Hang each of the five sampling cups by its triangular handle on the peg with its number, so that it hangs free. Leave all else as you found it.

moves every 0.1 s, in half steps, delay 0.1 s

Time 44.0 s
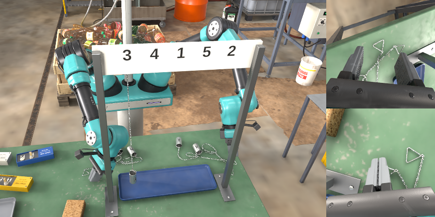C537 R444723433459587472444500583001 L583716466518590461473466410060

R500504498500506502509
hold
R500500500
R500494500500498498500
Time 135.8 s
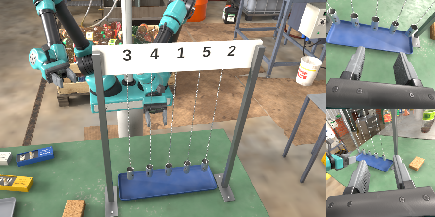C537 R419644482570506429429500429045 L501685471514547413401500484055

hold
hold
hold
hold
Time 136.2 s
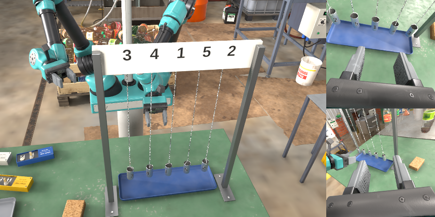C537 R419644482570506429429500429045 L501685471514547413401500484055

done
